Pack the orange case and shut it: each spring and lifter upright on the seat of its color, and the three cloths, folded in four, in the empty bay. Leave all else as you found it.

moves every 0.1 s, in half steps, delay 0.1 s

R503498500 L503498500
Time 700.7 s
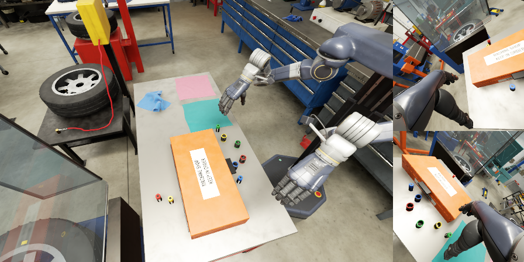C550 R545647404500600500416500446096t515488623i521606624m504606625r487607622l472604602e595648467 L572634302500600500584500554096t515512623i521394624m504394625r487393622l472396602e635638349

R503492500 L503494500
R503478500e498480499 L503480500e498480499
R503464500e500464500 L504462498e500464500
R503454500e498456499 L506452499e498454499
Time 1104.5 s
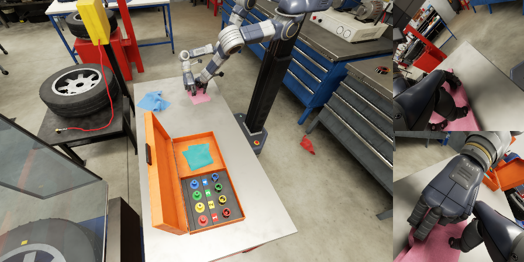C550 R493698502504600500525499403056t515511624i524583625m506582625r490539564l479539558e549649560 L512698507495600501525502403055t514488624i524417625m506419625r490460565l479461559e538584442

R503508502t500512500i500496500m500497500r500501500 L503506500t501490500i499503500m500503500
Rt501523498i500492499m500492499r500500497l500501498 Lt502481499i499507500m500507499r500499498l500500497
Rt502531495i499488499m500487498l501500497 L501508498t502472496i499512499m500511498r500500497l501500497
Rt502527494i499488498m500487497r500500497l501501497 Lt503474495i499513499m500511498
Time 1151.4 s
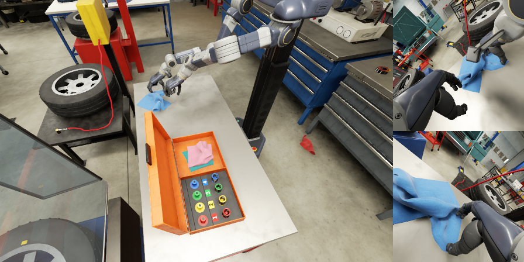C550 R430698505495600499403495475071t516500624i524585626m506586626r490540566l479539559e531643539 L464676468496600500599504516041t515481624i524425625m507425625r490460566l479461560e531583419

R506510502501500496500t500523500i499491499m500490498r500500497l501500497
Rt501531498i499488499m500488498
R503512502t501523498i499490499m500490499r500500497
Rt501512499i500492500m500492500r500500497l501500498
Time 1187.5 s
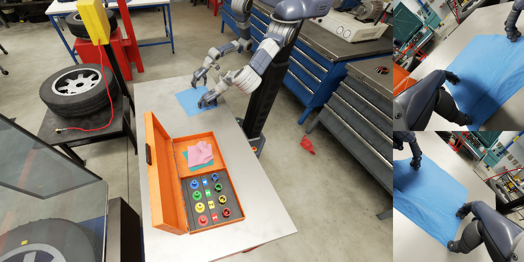C550 R506698519499600499409499459064t514506624i524584625m507585625r490540566l478539560e592652579 L519698464498600500599502514089t515507623i524403626m506403625r490459566l478461559e552606402

R506506505t500495500i500504500m499506500 L506502499t499505499i500495500m500495500
R506506505500498500500t499496500m500502500 L506502499t499502499m500495500
R508506506500498500500t499495500i500504500m501501500 L506502499499502502500t499503499i500496499m500492500
R508506506 L506502499t499502499m500492500
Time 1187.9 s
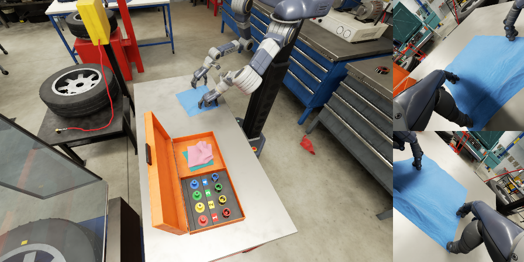C550 R507698520499600499410498457072t516503624i524588625m506591625r490540566l478539560e593651580 L519698464499600500599501513096t515511623i524397625m507399625r490459566l478461559e552606401

R506506505502498501500t498497500 Lt499501499m499492499
R505504504t498499500 Lt498499500m500499500
Rt497499500 Lt498498500m500502500
Rt498504500i500498500m500498500 Lt497496501
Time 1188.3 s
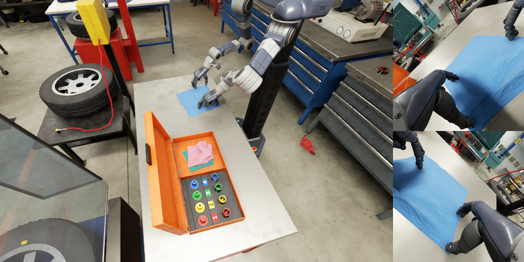C550 R507698520499600499410499457075t516500624i524590625m507590625r490540566l478539560e593651580 L520699464499600500599501513096t517512622i524395625m506391625r490459566l478461559e552606401

Rt499509500i500496500m500496500r500501498l501500498 Lt497495501m500502500
Rt499515500i499494500m500494499r500500497
Rt499513500i499494500m500494500l501500497
Rt499509500m500495500r500500497
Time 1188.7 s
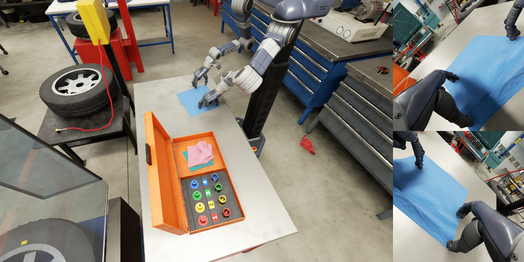C550 R508698520499600499410499457062t517508624i523586625m507585625r490540564l479539558e593651580 L520699464499600500599501513096t516509623i524395625m506394625r490459566l478461559e552606401

Ri500496500m500496500r500500497l500500497
Rm500497500r500500497 L500502500
Rt499502500i501497500r500501498 Lt497498500
Rm500498500l500501499
Rr500501500l500501501
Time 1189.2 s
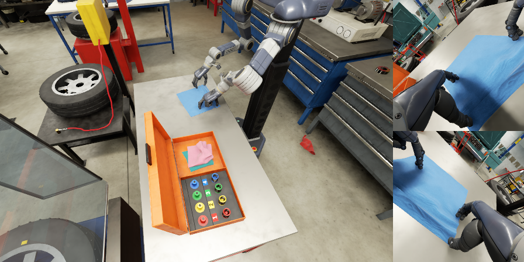C550 R508698520499600499410499457053t516513624i523581625m507580625r490540561l479539555e593651580 L520699464499600500599501513096t515509623i524395625m506394625r490459566l478461559e552606401

Ri500499500r500500502
Rl500500502 Lt498498500m500501500
Rr500500502 Lt499498500
Rt499501500r500500502l500499502
hold
Lt499499501
Lm500500501
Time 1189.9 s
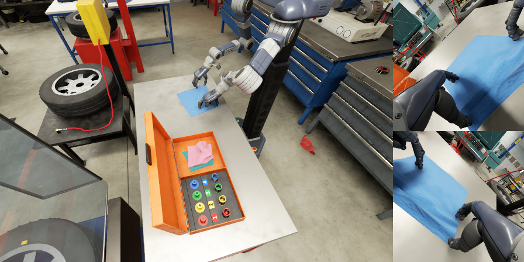C550 R508698520499600499410499457052t516512624i524580625m507579625r490541563l478539557e593651580 L520699464499600500599501513096t515508623i524395625m506395625r490459566l478461559e552606401

hold
Rr500500501
Rl501500501
Lt500499500m500500499
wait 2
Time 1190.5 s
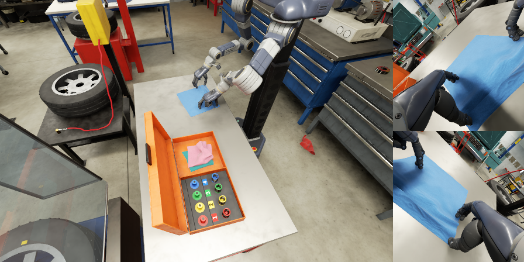C550 R508698520499600499410499457052t516512624i524580625m507579625r490541565l479539558e593651580 L520698464499600500599501513096t515507624i524395625m506395625r490459566l478461559e552606401

hold
hold
hold
hold
hold
hold
hold
hold
hold
Lt501500500
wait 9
Lt500498500i500501500m500502500
Rt499499500i500502500m500502501 L502500501501500498500t500499500m500501500
R502504501500498500500t499495500i500506500m500507501r500500501l500500501 L500498500502500491500
Rt499492500i500509500m500510500 L497496500501500488500
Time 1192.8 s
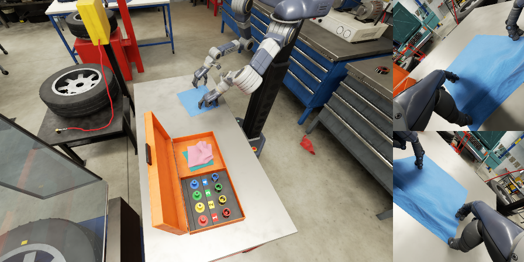C550 R508698520499600499410499457052t516512624i524580625m507580625r490541565l479539559e593651580 L520698464500600500599500513095t516507623i524396625m506396625r490459566l478461559e552606401

R502504501500500500500t499497500i500503500m500503500 L499494502501500488500t499502501m500500501
R500504503t499491500i500508500m500508500 Lt499503500
R497504500t499495500i500504500m500502500 Lt500503500
R498506499t499489500i500511500m500508500 L502500501t500502500
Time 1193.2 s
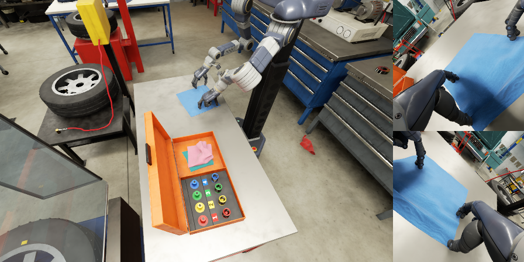C550 R507698520499600499410499456065t515507624i524587626m507587625r491541566l479539559e593651580 L520697464507600501599493513096t515509624i524396625m506395625r490459566l478461559e550602401

R498506499t499493500i500506500 L502502501
R497506500t500489499i500510499m500508500
R497506500t500490499i500508499 Lm500501500
Rt500490498i500509498m500504500 L502504501
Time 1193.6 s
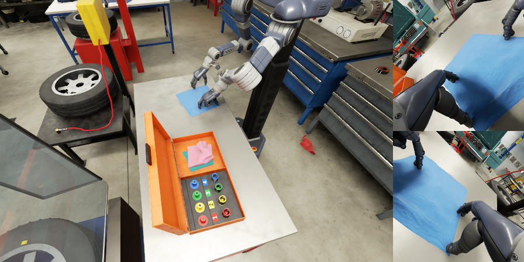C550 R506698519499600499410499456083t515498624i524596626m507595625r490541566l479539559e592652579 L520697464507600501599493513096t515511623i524396625m506395625r490459566l478461559e550602401

R498504499t500491498i499507498m500505500
R497506498i499500500m499506500 Lm500501501
R496506499t501496499i500498501m499508500 L502504501
R497504500t501498499m500509500
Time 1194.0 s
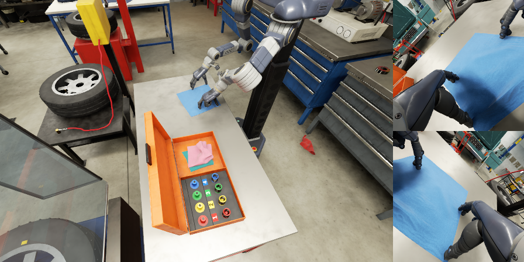C550 R505699519499600499410499456096t514486622i523606624m506599625r490541566l479539559e591652579 L520698464506600501599494513096t515510624i524396625m506395625r490459566l478461559e551603401

R498504499501500498500t501500500
R498506499t500502500m500505500 Lm500501501
Rt500503500m500502500
Rt500504501m500501500
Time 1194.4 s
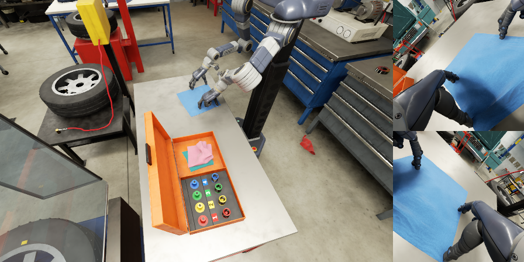C550 R504699519499600499410498456096t516485622i524603625m506607625r490541566l479539559e591653578 L520698464506600501599494513096t515510624i524396625m506396625r490459566l478461559e551603401

Rt500504501m500499500
Rt500504501m500498500
Rt501505501
Rt501506501m500497500
Rm500497501
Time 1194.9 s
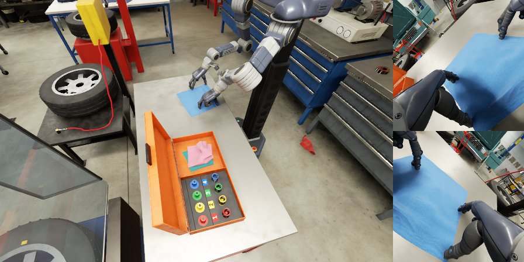C550 R504699519499600499410499456096t515489622i524603625m506607625r490541566l479539559e591653578 L520698464506600501599494513096t515510624i524396625m506396625r490459566l478461559e551603401

Rt501504501m500497501
Rt501502500m500497501
Rt502502500
Ri500499500m500496500 Lm501501500
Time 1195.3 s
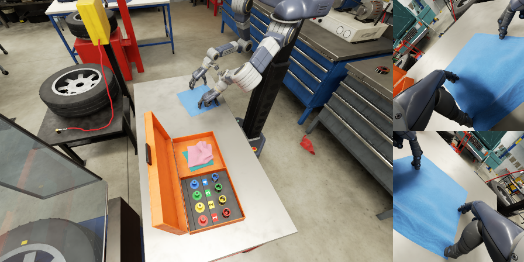C550 R504699519499600499410499456095t517493623i524603625m506604625r490541566l479539559e590653578 L520698464506600501599494513096t515510624i524396625m506396625r490459566l478461559e551603401

Ri500498500
Ri500498501
Ri500497501
Ri500496501
Ri500496501m501498501
Rt500501501i500496501m501499501 Lm500500501
hold
Ri500496501
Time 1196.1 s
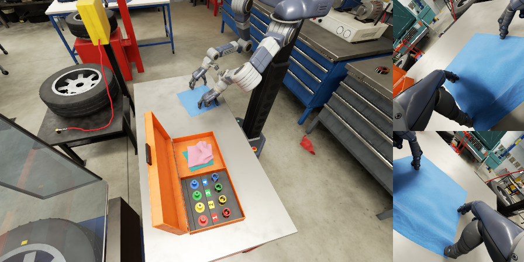C550 R504699519499600499410498456093t518493623i524600626m506602626r490541566l479539559e590653578 L520698464506600501599494513096t515510624i524396625m506396625r490459566l478461559e551603401

Rm500501500
Rt499501500 Lm501501501
hold
Ri499497501
Rm500501500
hold
L502506501
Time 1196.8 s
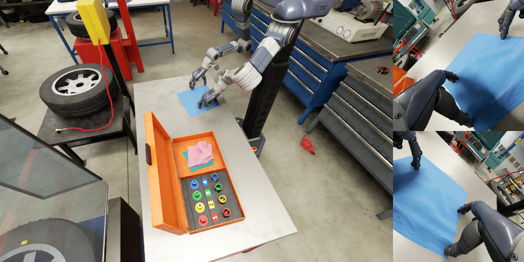C550 R504699518499600499410498456092t517494624i523599626m507602626r490541566l479539559e590653578 L520698464506600501599494513096t515510624i524396625m507396625r490459566l478461559e551603401

Ri500498500
Ri500499500 Lm500500501
hold
Ri500499500
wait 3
Ri501498501
Ri501497501m500501499
